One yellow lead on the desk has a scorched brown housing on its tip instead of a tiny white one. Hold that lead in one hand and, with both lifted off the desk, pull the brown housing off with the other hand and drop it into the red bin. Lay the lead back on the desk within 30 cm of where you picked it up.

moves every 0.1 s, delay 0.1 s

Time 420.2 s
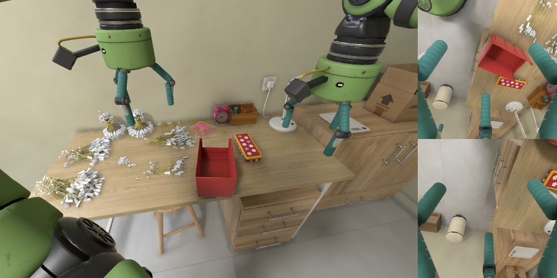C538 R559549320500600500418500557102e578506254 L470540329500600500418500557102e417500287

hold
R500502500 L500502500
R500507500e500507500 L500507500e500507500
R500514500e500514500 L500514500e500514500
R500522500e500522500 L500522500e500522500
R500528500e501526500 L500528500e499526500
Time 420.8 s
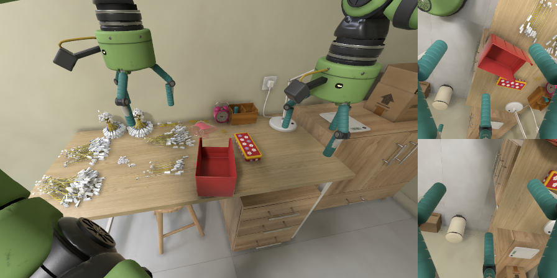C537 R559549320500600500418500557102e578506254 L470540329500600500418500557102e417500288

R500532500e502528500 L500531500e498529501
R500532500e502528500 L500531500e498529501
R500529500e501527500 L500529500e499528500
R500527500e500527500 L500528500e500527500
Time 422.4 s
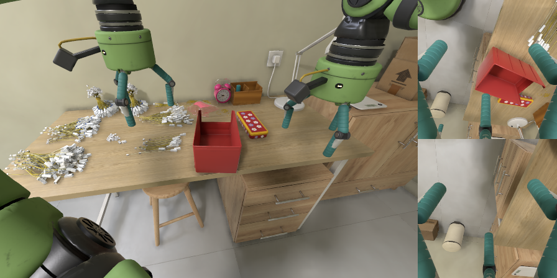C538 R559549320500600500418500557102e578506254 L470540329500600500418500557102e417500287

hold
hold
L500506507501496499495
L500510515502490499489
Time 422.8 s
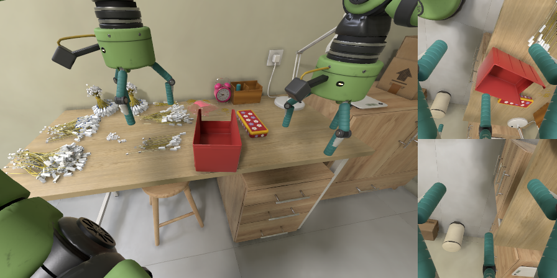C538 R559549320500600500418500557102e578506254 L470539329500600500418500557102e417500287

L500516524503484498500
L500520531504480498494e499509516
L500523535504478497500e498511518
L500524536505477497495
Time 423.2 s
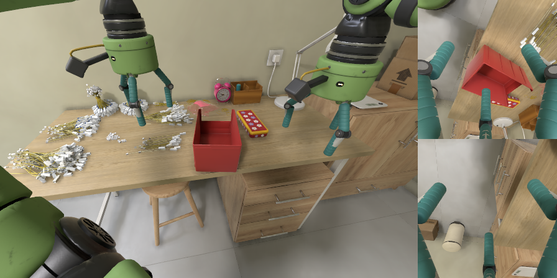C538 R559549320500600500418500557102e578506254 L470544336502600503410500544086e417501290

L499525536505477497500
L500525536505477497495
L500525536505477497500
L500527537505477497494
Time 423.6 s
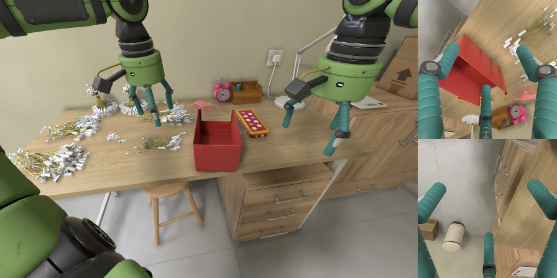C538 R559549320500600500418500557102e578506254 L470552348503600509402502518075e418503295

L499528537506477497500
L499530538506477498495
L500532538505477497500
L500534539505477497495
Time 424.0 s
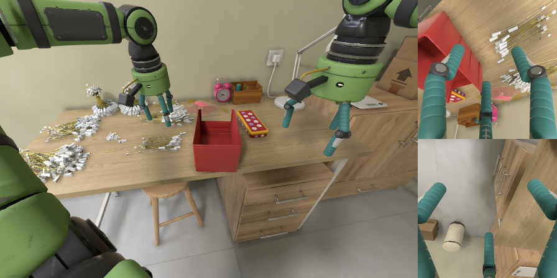C538 R559549320500600500418500557102e578506254 L470561361503599515401505491064e422504300

L500535539505477497500
L499535539505477497494
L499532537506477497500
L499530537506478497496
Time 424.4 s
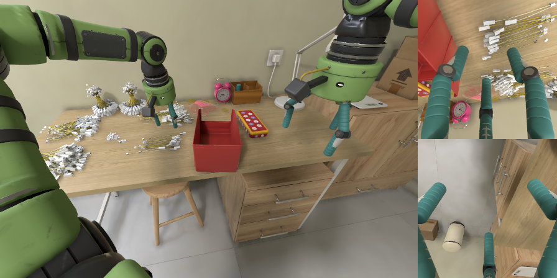C538 R559549320500600500418500557102e578506254 L470573374501598521407509465053e427505307

L500530542505480498500
L500531547504484498500
L500528547503487498500
L500523542503490498500
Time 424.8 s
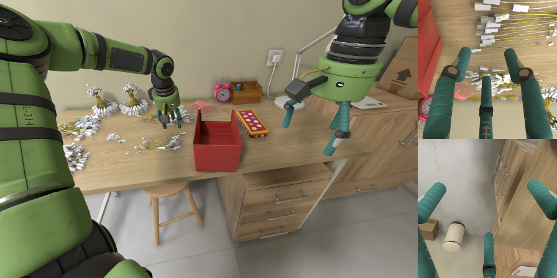C537 R559549320500600500418500557102e578506254 L469583388498597526418513444049e435509316

L500514528502494499500
L501506514501498499497
L501501504501500500500
hold
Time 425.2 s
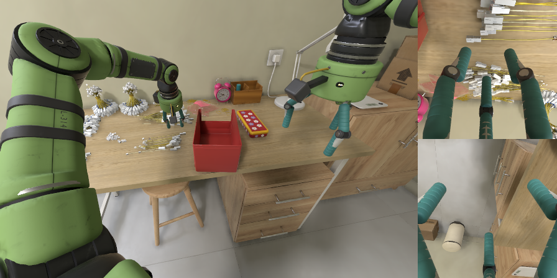C538 R559549320500600500418500557102e578506254 L469590398497596527424515437048e441515323

hold
hold
hold
hold
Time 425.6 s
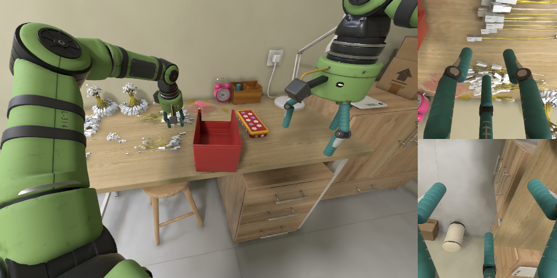C538 R559549320500600500418500557102e578506254 L469590399497596528423516438046e441515323

L502505504500499500500
L505511508500499500496
L508518513500498500500
L509523517500498500496
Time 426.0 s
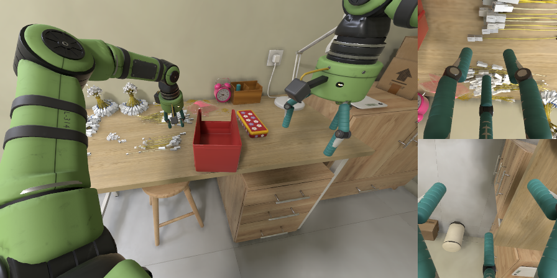C537 R559549320500600500418500557102e578506254 L470591400497596528424516437044e442516324

L509525517500497500500
L508525515
L507521511
L504518507
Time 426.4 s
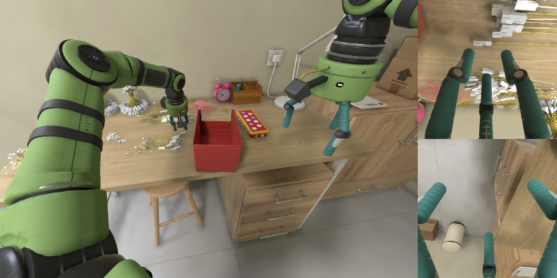C538 R559549320500600500418500557102e578506254 L473599405496596527426515435040e448521329

L503514503
L501511501500500499492
L501507499
L500504498
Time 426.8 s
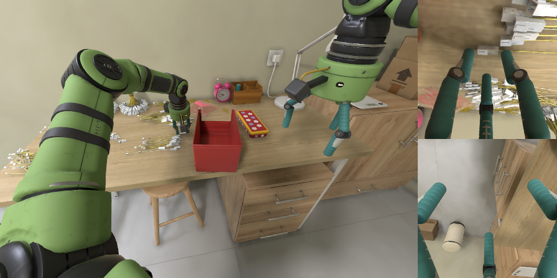C538 R559549320500600500418500557102e578506254 L474604407496596527426515435038e450525331

hold
hold
hold
L499503499500499500490
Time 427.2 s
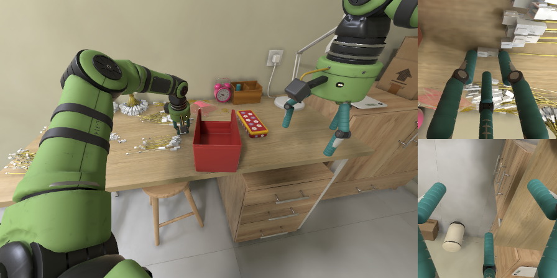C537 R559549320500600500418500557102e578506254 L474604407496596528426516435032e450525331

L499503499500499500490
L499503499500500500490
L499503499499500500490
L499502499499500500490
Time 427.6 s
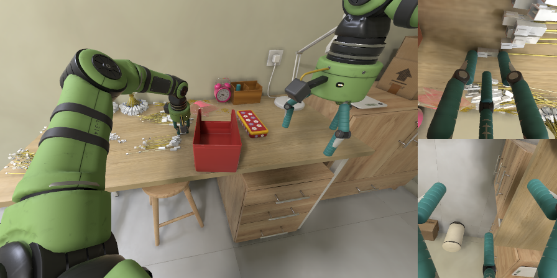C537 R559549320500600500418500557102e578506254 L474604407496596528426517434031e450525331

L499497499499500500490
L497490499
L493478498
L490467498
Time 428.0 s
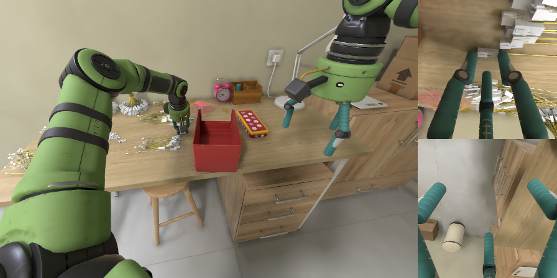C538 R559549320500600500418500557102e578506254 L474604406497596527426516435031e449524330

L488461497
L488461497
L491472498
hold
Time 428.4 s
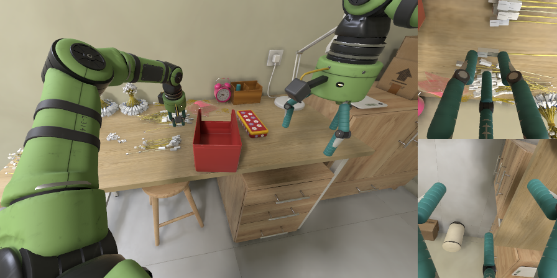C538 R559549320500600500418500557102e578506254 L470592405497596528426516435031e445520327

hold
hold
hold
hold
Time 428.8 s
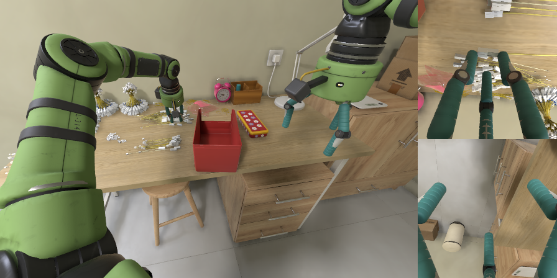C538 R559549320500600500418500557102e578506254 L469588405497596527426516435031e445518326

R495501499504501501494 L504495497498496499500
R490502500508501502488 L509490494496491498500
R485502499513502503500 L515483489494486496500e509497501
R481502499517503503494 L518478486493483495500e509497501
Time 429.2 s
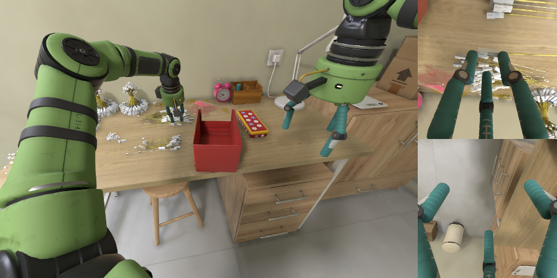C538 R558549320499600504418497557090e579505252 L470587404496597525429515431031e446518326

R478503498519503504500 L519476484491481494500e508500502
R477503499520503504494 L520476483491480494500e509501503
R477503499520503505500 L521477482490479494500e510502503
R477503499520503505494 L523479482490479494500e510502503
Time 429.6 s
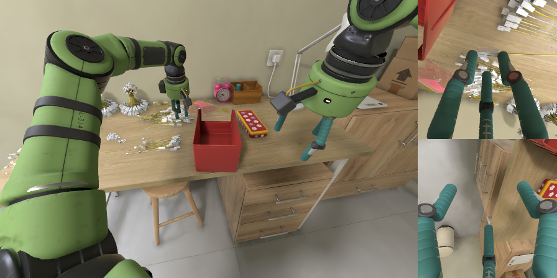C538 R551550319496597524420482558078e585500244 L476579399498599516446513417031e449518327

R477503498520503505500 L524481482490479494500
R477503498520503505493 L523484482491480494500
R478502499520503504500 L522487483491480494500e507502502
R478502499520503504494 L520490484491480494500e504505503
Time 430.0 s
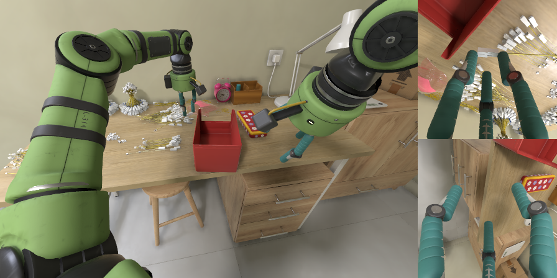C538 R543552319493588546424465555065e587496235 L484572393503600505469506405031e452517328

R479502500520503504500 L519492485490480494500e505506504
R480502500520503505494e479481481 L519493485490480494500
R481502500519503505500e478484485 L520493484490479494500
R482503500519503505494e480488492 L522494483491479494500
